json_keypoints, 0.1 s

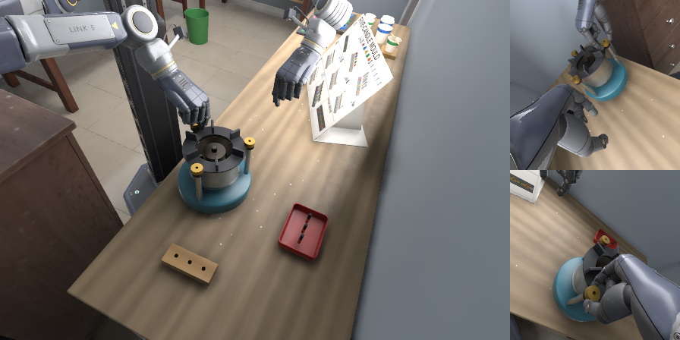R 341 -13 168, -1 0 -100, 87 49 0, 10, tips 16 29 124, 16 65 126, 6 45 63, -10 43 55, -22 42 51. L 385 234 191, 0 0 -100, -26 97 0, 21, tips 15 -22 125, 15 -72 125, 7 -43 74, -10 -40 66, -21 -39 60. Base. Camera 847 -221 649, -48 41 -77, 55 83 10
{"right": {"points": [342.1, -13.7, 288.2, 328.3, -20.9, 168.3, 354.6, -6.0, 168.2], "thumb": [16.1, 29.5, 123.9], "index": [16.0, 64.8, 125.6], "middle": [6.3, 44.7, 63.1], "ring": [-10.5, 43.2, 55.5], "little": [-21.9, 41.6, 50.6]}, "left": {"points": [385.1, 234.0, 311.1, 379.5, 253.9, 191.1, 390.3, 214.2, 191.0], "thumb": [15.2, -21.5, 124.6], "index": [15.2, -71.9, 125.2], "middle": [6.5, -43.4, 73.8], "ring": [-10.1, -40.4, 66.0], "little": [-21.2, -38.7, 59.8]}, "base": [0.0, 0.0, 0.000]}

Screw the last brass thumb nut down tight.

{"right": {"points": [342.6, -13.5, 288.8, 332.6, -15.9, 168.8, 352.3, -12.4, 168.8], "thumb": [17.1, 49.8, 117.5], "index": [18.2, 43.4, 118.5], "middle": [6.3, 44.7, 63.0], "ring": [-10.7, 43.6, 55.2], "little": [-21.5, 41.6, 50.6]}, "left": {"points": [385.0, 234.2, 311.2, 379.4, 254.2, 191.2, 390.2, 214.5, 191.1], "thumb": [15.7, -21.4, 124.6], "index": [15.1, -71.8, 125.2], "middle": [6.5, -43.5, 74.0], "ring": [-10.1, -40.4, 65.9], "little": [-20.9, -38.6, 59.9]}, "base": [-0.2, 0.0, 0.000]}
